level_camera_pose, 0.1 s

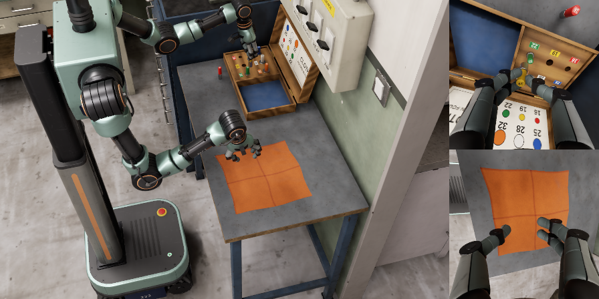R 32 1323 1098, 17 95 26, 94 -24 23, 43, tips 0 -31 145, 12 29 146, -12 29 146. L 65 1318 1641, 14 99 2, -49 5 87, 3, tips 0 9 145, 12 -11 147, -12 -11 147. Base. Camera 2267, -2 76 65, 100 3 0
R508831525517595526594476523043t500500500i500500500m500500500 L516829660514599502451505587003t500500500i500500500m500500500 B500500500

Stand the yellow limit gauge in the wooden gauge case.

R508831524518595526594476523044 L521829666515599504441505580000t500490495i500508497m500509496
